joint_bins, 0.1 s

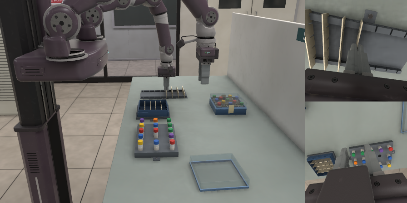R joints -12 53 -7 92 0 42 12, 525 -89 228, 0 0 -100, 0 -100 0, 36. L joints 28 65 9 92 0 13 61, 414 379 41, 0 0 -100, -100 0 0, 1. Torso joints 875. Base. Camera 330 -1056 510, 0 94 -35, 100 -1 -1

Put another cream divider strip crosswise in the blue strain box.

128 128 128 128 128 128 128 97 128 128 128 128 128 128 128 0 128 128 128 128
